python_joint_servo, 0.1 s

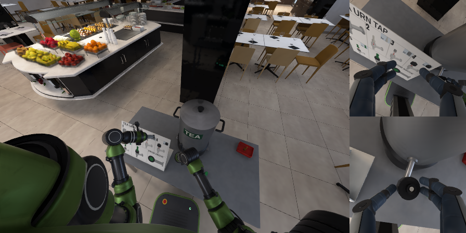R joints -39 -8 109 13 -78 105, 413 5 168, 41 -22 -89, 22 -92 33, 48, tips 0 -33 145, 12 32 147, -12 32 147. L joints 30 -14 140 57 -104 95, 408 262 340, 43 -6 -90, 26 -95 19, 47, tips 0 33 145, 12 -32 147, -12 -32 147. Torso joints 771. Base. Camera 105 17 991, 61 14 -78, 22 -98 0
right.servo_j([-0.683, -0.131, 1.908, 0.231, -1.362, 1.836])
right.gripper.move(0.048)
right.move_thumb(0.000, -0.033, 0.145)
right.move_index(0.012, 0.032, 0.147)
right.move_middle(-0.012, 0.032, 0.147)
left.servo_j([0.519, -0.252, 2.441, 0.999, -1.816, 1.654])
left.gripper.move(0.047)
left.move_thumb(0.000, 0.033, 0.145)
left.move_index(0.012, -0.032, 0.147)
left.move_middle(-0.012, -0.032, 0.147)
torso.move(0.771)
base.move(0.000, 0.000, 0.000)

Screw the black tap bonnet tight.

right.servo_j([-0.541, -0.146, 1.921, 0.456, -1.608, 1.159])
right.gripper.move(0.049)
left.move_thumb(0.000, 0.032, 0.146)
left.move_index(0.012, -0.031, 0.147)
